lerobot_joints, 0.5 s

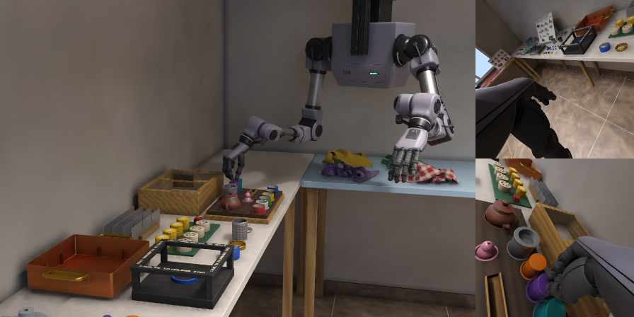R joints -1 4 101 -12 -66 26, 472 -334 95, 0 0 -100, 92 -39 0, 5, tips 15 37 125, 21 57 126, 5 57 126, -11 40 66, -27 38 60. L joints 25 25 92 25 -80 1, 592 424 245, 0 0 -100, -100 0 0, 96, tips 15 12 123, 26 -105 124, 5 -106 125, -16 -106 122, -40 -102 103. Torso joints 612. Base. Camera 2155 1109 628, -75 -63 -20, -65 76 0
{"right_j1.pos": -1.2, "right_j2.pos": 4.0, "right_j3.pos": 101.0, "right_j4.pos": -11.6, "right_j5.pos": -66.0, "right_j6.pos": 26.0, "right_grip.pos": 5, "right_thumb_x.pos": 14.7, "right_thumb_y.pos": 37.1, "right_thumb_z.pos": 124.7, "right_index_x.pos": 21.3, "right_index_y.pos": 56.8, "right_index_z.pos": 125.6, "right_middle_x.pos": 5.0, "right_middle_y.pos": 56.8, "right_middle_z.pos": 125.7, "right_ring_x.pos": -11.3, "right_ring_y.pos": 40.2, "right_ring_z.pos": 66.5, "right_little_x.pos": -27.0, "right_little_y.pos": 37.5, "right_little_z.pos": 59.7, "left_j1.pos": 25.0, "left_j2.pos": 25.2, "left_j3.pos": 92.1, "left_j4.pos": 25.0, "left_j5.pos": -80.0, "left_j6.pos": 0.9, "left_grip.pos": 100, "left_thumb_x.pos": 15.0, "left_thumb_y.pos": 12.0, "left_thumb_z.pos": 123.1, "left_index_x.pos": 25.9, "left_index_y.pos": -105.4, "left_index_z.pos": 124.4, "left_middle_x.pos": 5.0, "left_middle_y.pos": -106.2, "left_middle_z.pos": 125.3, "left_ring_x.pos": -16.1, "left_ring_y.pos": -106.3, "left_ring_z.pos": 121.7, "left_little_x.pos": -39.7, "left_little_y.pos": -102.0, "left_little_z.pos": 103.2, "t1.pos": 611.8, "forward.pos": 0.0, "left.pos": 0.0, "turn_left.pos": 0.0}

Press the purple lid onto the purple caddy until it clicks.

{"right_j1.pos": -1.3, "right_j2.pos": 4.0, "right_j3.pos": 100.1, "right_j4.pos": -11.8, "right_j5.pos": -65.1, "right_j6.pos": 26.3, "right_grip.pos": 5, "right_thumb_x.pos": 14.7, "right_thumb_y.pos": 37.2, "right_thumb_z.pos": 124.7, "right_index_x.pos": 21.4, "right_index_y.pos": 56.8, "right_index_z.pos": 125.6, "right_middle_x.pos": 5.0, "right_middle_y.pos": 56.7, "right_middle_z.pos": 125.7, "right_ring_x.pos": -11.3, "right_ring_y.pos": 40.2, "right_ring_z.pos": 66.5, "right_little_x.pos": -27.2, "right_little_y.pos": 38.1, "right_little_z.pos": 59.1, "left_j1.pos": 25.0, "left_j2.pos": 25.1, "left_j3.pos": 92.1, "left_j4.pos": 25.0, "left_j5.pos": -79.9, "left_j6.pos": 0.9, "left_grip.pos": 100, "left_thumb_x.pos": 15.0, "left_thumb_y.pos": 12.0, "left_thumb_z.pos": 123.1, "left_index_x.pos": 25.9, "left_index_y.pos": -105.4, "left_index_z.pos": 124.4, "left_middle_x.pos": 5.0, "left_middle_y.pos": -106.2, "left_middle_z.pos": 125.3, "left_ring_x.pos": -16.1, "left_ring_y.pos": -106.3, "left_ring_z.pos": 121.7, "left_little_x.pos": -39.7, "left_little_y.pos": -102.0, "left_little_z.pos": 103.2, "t1.pos": 611.9, "forward.pos": 0.0, "left.pos": 0.1, "turn_left.pos": 0.0}
